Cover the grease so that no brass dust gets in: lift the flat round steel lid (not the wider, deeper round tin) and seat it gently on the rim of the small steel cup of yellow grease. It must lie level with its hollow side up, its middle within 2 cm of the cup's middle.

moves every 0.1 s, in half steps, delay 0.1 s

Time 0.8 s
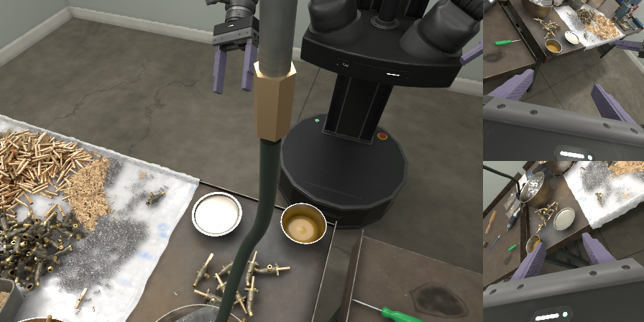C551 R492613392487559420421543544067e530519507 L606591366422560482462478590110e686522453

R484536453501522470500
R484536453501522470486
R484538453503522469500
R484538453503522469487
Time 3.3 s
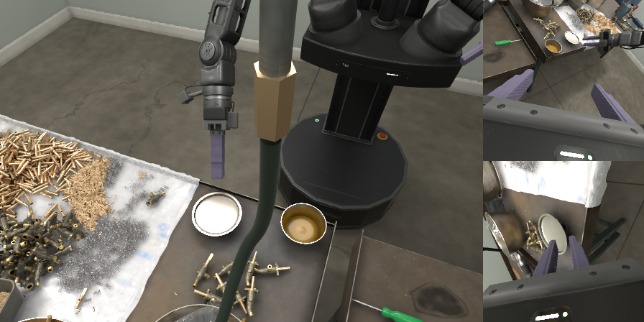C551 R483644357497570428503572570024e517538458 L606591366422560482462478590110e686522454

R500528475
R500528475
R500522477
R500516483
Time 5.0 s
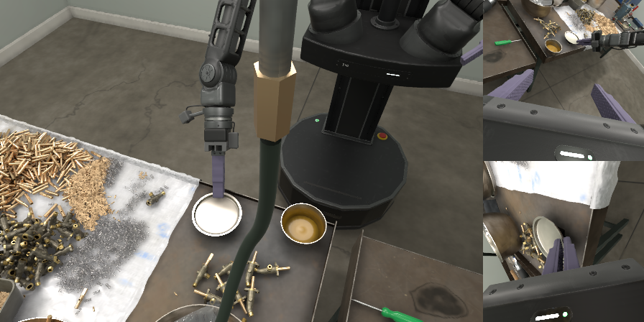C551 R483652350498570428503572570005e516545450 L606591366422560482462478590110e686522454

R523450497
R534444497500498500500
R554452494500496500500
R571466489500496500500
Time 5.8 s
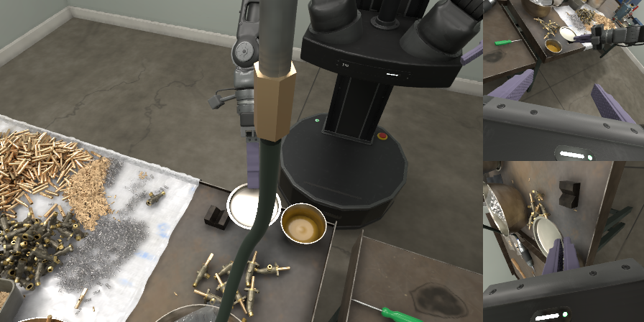C551 R506638346500570428500572570005e525535455 L606591366422560482462478590110e686522454

R582508489500496500500
R574508489
R557504492497498500500
R537504494
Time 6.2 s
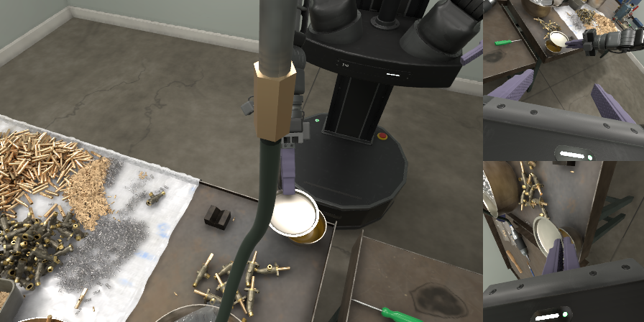C551 R525640342502570428498572570005e537533449 L606591366422560482462478590110e686522454

R518502499
R504498501500500500500
hold
hold
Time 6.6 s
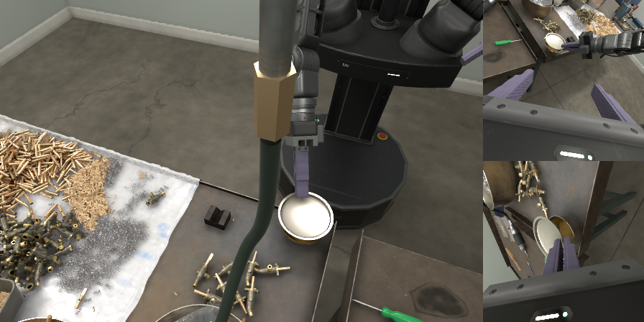C551 R529641341502569428498572569005e539533449 L606591366422560482462478590110e686522454

R499512501
R499526501499500499500
R500524503
R500514503
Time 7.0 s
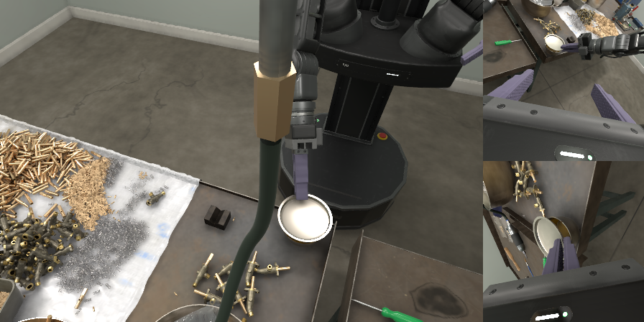C551 R528645341503569428498572569005e541535446 L606591366422560482462478590110e686522454

R500510503
R499508501
hold
hold
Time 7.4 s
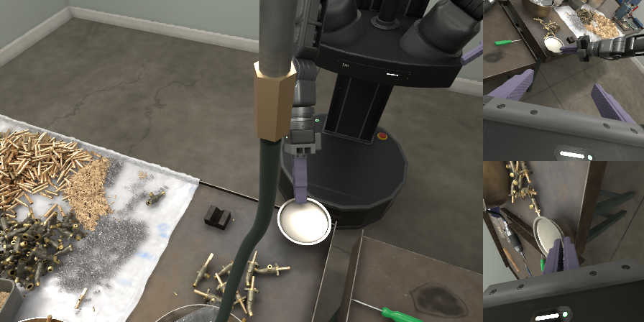C551 R529647341503569428498572569005e542536444 L606591366422560482462478590110e686522454

hold
R500498503500500500517
hold
hold
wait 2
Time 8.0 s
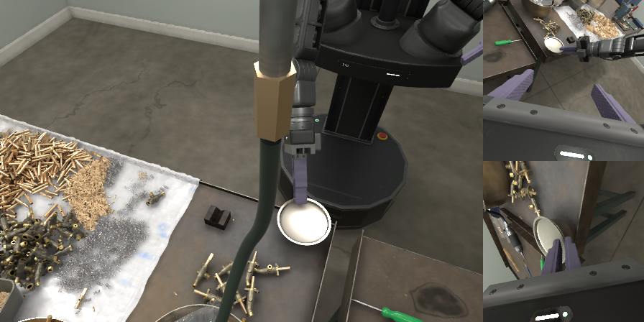C551 R529647341503569428498572569013e542536444 L606591366422560482462478590110e686522454

hold
R500492508
R499480521
R499462533500500500509
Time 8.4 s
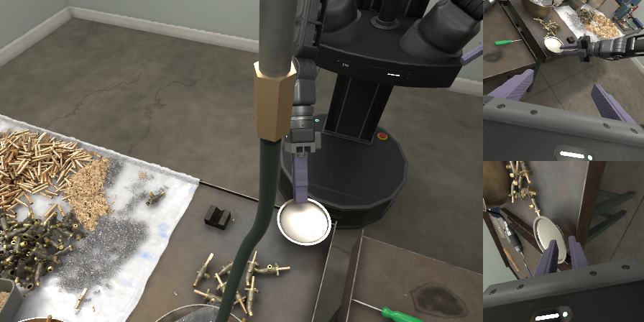C551 R529646343503569428498572569022e542535445 L606591366422560482462478590110e686522454

R499444541
R499430541500500500529
R500422534
R497432525501500499537
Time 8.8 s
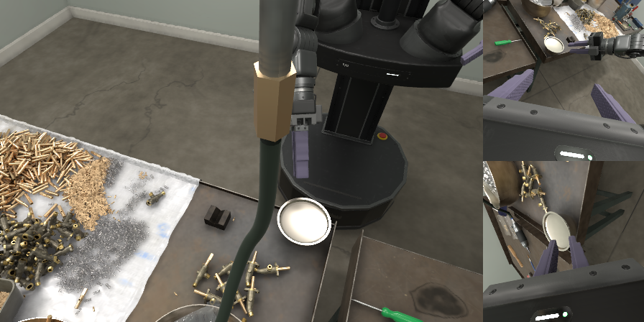C551 R528633351503569428498572569027e539527457 L607591366422560482462477590110e686522454

R497452517
R496466510e449504540
R500482506e467506521
Re487504507
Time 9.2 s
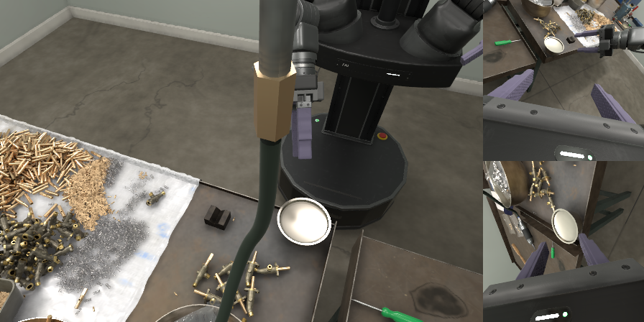C551 R528623354502569428499572569060e526525471 L606591366422560482462478590110e686521453

Re497502500
R500498503497500500500e500500500
hold
R500500503500500500500
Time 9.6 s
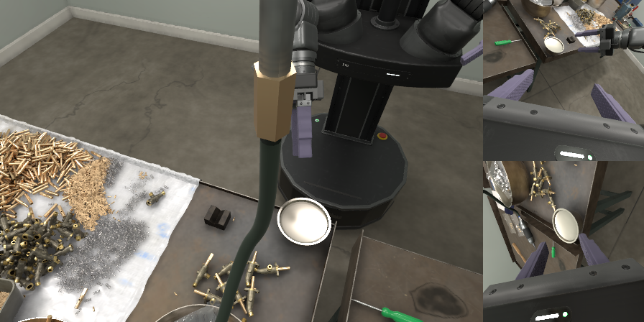C551 R528623354503569427498573569060e526525471 L606591366422560482462478590110e686522454

hold
hold
hold
hold
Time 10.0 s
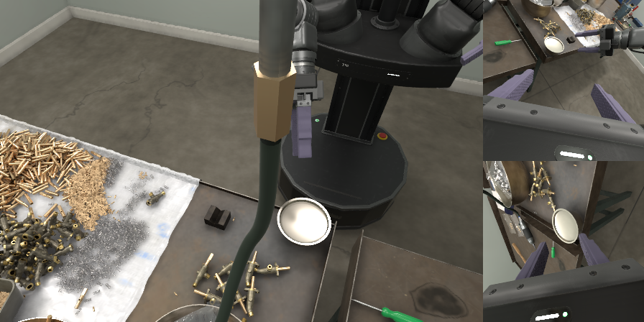C551 R528623354503569428498573569060e526525471 L606591366422560482462478590110e686522454

hold
hold
hold
hold
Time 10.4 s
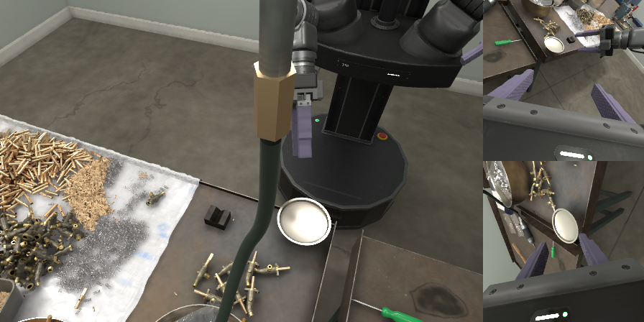C551 R528623354503569428498573569060e526525471 L606591366422560482462478590110e686522454

hold
hold
hold
hold
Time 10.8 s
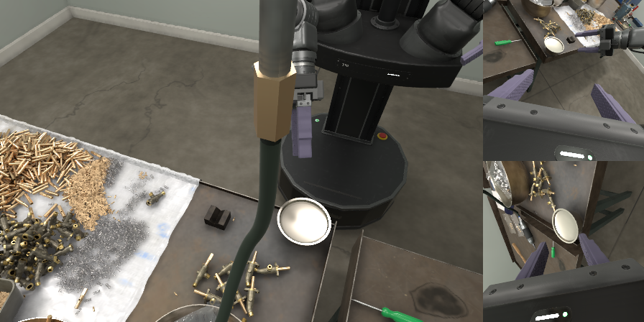C551 R528623354503569428498573569060e526525471 L606591366422560482462478590110e686522454

done
